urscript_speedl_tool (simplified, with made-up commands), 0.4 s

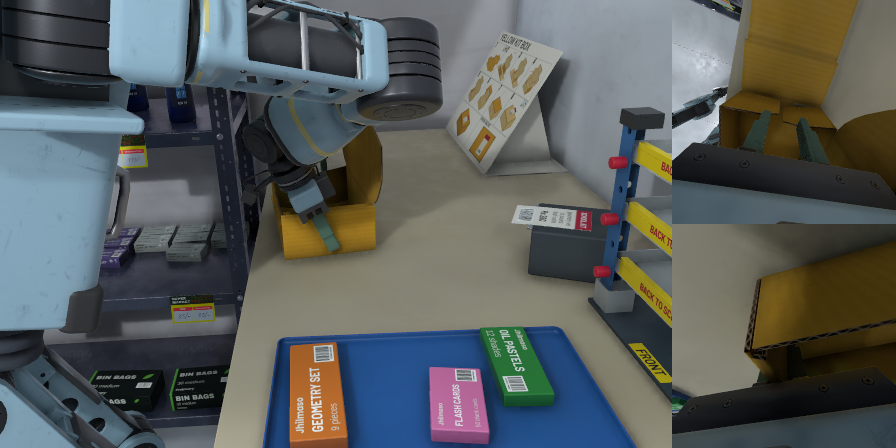R -28 429 920, 38 92 6, -17 0 99, 9. L -66 368 1141, 1 100 1, 98 -1 17, 38. Base. Camera 454, -2 40 92, 100 5 0

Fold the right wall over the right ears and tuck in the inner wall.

right: speedl(in_tool([0.004, 0.000, 0.013, 0.00, 0.00, 0.00]), a=5)
right: rq_move(236)
left: speedl(in_tool([0.000, 0.000, 0.000, 0.00, 0.00, 0.00]), a=5)
left: rq_move(167)
set_base([0.000, 0.000, 0.000])
